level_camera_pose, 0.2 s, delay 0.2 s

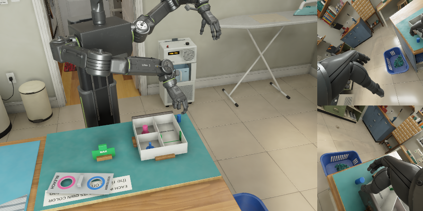R 76 711 1096, -3 100 3, 65 4 -76, 42, tips 13 12 104, 20 66 105, 6 66 105, -9 34 56, -18 33 50. L 235 468 1397, 0 100 0, -58 0 82, 81, tips 13 10 103, 18 -89 104, 3 -90 105, -11 -90 102, -24 -88 86. Base. Camera 797, -1 53 85, 100 3 0
R519678524497600503565504424042t500500500i500500500m500500500r500500500l500500500 L559617599500600500442500582081t500500500i500500500m500500500r500500500l500500500 B500500500

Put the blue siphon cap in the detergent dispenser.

R519683524497600503565504424032t500505500i500495500m500495500r500500499
